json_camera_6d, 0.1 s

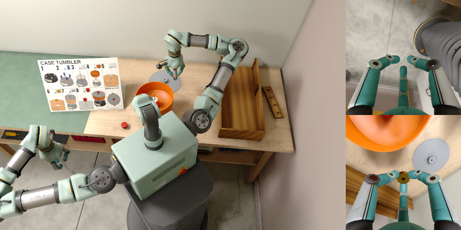R 11 -208 1371, 2 55 84, -5 -83 55, 23, tips 0 -19 146, 16 10 145, -17 10 146. L -508 212 1190, 1 56 83, 77 -54 35, 20, tips 0 18 147, 15 -9 147, -15 -9 146. Base. Camera 1238, -2 -56 -83
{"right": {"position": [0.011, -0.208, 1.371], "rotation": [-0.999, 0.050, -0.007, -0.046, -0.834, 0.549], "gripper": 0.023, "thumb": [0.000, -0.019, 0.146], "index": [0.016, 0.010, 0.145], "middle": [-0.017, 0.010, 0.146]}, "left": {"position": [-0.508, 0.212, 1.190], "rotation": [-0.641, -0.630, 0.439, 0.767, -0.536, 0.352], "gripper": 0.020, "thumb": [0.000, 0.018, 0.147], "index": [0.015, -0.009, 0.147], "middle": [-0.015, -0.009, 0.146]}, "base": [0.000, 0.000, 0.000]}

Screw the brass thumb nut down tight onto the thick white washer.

{"right": {"position": [-0.035, -0.181, 1.320], "rotation": [-0.909, 0.353, -0.221, -0.416, -0.750, 0.514], "gripper": 0.008, "thumb": [0.000, -0.003, 0.138], "index": [0.000, -0.002, 0.135], "middle": [0.002, -0.001, 0.135]}, "left": {"position": [-0.509, 0.212, 1.190], "rotation": [-0.641, -0.630, 0.438, 0.767, -0.537, 0.350], "gripper": 0.020, "thumb": [0.000, 0.018, 0.147], "index": [0.015, -0.009, 0.147], "middle": [-0.015, -0.009, 0.146]}, "base": [0.000, 0.000, 0.000]}
